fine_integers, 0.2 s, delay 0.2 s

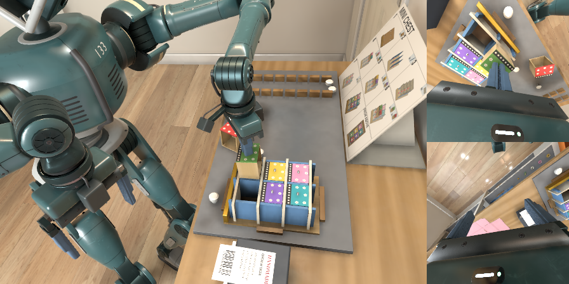R 373 -195 257, 0 0 -100, 0 100 0, 110. L 427 150 160, 4 8 -100, -84 54 1, 3. Base. Camera 749 -303 706, -50 54 -68, 79 60 -11
37317,-19519,25738,-8,-31412,-3,11000,42696,15017,15968,-14704,26916,741,305,0,0,0

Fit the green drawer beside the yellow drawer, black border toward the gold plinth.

37319,-19515,25737,-7,-31411,-3,11000,42915,15408,15428,-14874,27222,333,6,-6,6,0
